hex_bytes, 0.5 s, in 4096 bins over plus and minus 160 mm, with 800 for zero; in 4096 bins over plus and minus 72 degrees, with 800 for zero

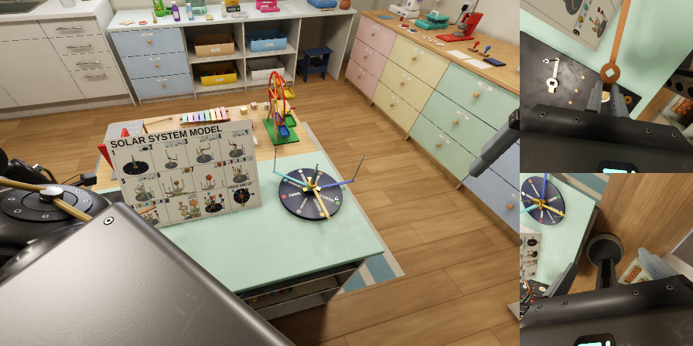R 327 211 167, 0 100 0, 81 0 -59, 110. L -426 540 291, 14 99 8, 52 0 -85, 15. Base. Head 36 48. Camera 682, 0 74 67, 100 0 0

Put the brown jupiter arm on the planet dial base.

800800800800800800000ED77F09297E57FF88EEFE800800800800800
